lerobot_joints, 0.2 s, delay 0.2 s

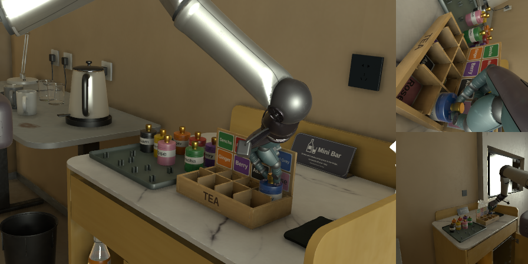R joints 26 69 -29 66 -102 -78 6, 598 -280 86, 50 -4 -86, 10 100 1, 5, tips 15 31 124, 16 58 125, 6 44 68, -10 40 61, -20 38 55. Torso joints 731. Base. Camera -142 -871 417, 65 72 -25, 75 -66 5
{"j1.pos": 26.1, "j2.pos": 68.8, "j3.pos": -28.8, "j4.pos": 66.2, "j5.pos": -101.6, "j6.pos": -77.9, "j7.pos": 6.1, "grip.pos": 6, "thumb_x.pos": 14.6, "thumb_y.pos": 30.7, "thumb_z.pos": 124.2, "index_x.pos": 15.8, "index_y.pos": 58.2, "index_z.pos": 125.3, "middle_x.pos": 6.4, "middle_y.pos": 43.8, "middle_z.pos": 68.4, "ring_x.pos": -9.8, "ring_y.pos": 40.0, "ring_z.pos": 60.8, "little_x.pos": -20.5, "little_y.pos": 38.4, "little_z.pos": 54.6, "t1.pos": 731.4, "forward.pos": 0.0, "left.pos": 0.0, "turn_left.pos": 0.0}

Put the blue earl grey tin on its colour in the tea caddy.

{"j1.pos": 26.0, "j2.pos": 68.3, "j3.pos": -29.0, "j4.pos": 66.6, "j5.pos": -101.7, "j6.pos": -78.1, "j7.pos": 6.1, "grip.pos": 7, "thumb_x.pos": 14.8, "thumb_y.pos": 28.6, "thumb_z.pos": 124.3, "index_x.pos": 15.4, "index_y.pos": 60.6, "index_z.pos": 125.4, "middle_x.pos": 6.3, "middle_y.pos": 43.7, "middle_z.pos": 68.5, "ring_x.pos": -10.0, "ring_y.pos": 40.2, "ring_z.pos": 61.4, "little_x.pos": -20.7, "little_y.pos": 39.0, "little_z.pos": 54.6, "t1.pos": 731.4, "forward.pos": 0.0, "left.pos": 0.0, "turn_left.pos": 0.0}
